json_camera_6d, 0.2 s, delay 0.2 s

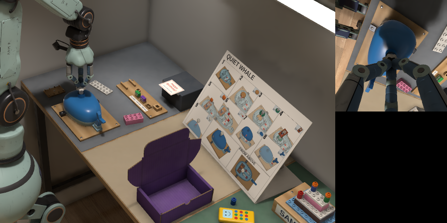R -294 -99 1822, -7 78 62, 82 -31 49, 0, tips 0 -7 147, 8 5 147, -7 4 148. Base. Camera 1204, 6 -78 -62
{"arm": {"position": [-0.294, -0.099, 1.822], "rotation": [-0.571, -0.542, 0.616, 0.818, -0.309, 0.486], "gripper": 0.000, "thumb": [0.000, -0.007, 0.147], "index": [0.008, 0.005, 0.147], "middle": [-0.007, 0.004, 0.148]}, "base": [0.000, 0.000, 0.000]}

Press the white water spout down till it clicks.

{"arm": {"position": [-0.294, -0.092, 1.827], "rotation": [-0.571, -0.542, 0.616, 0.818, -0.309, 0.486], "gripper": 0.001, "thumb": [0.000, -0.001, 0.145], "index": [0.001, 0.000, 0.144], "middle": [0.000, 0.000, 0.144]}, "base": [0.000, 0.000, 0.000]}
